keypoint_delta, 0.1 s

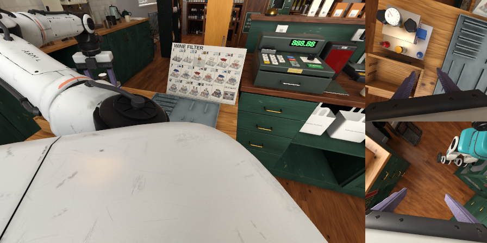R 375 87 -431, 0 100 0, -22 0 98, 128. L -336 348 591, 0 100 0, 99 0 12, 70. Base. Head 77 41. Camera 506, 0 66 75, 100 0 0

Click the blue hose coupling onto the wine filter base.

done
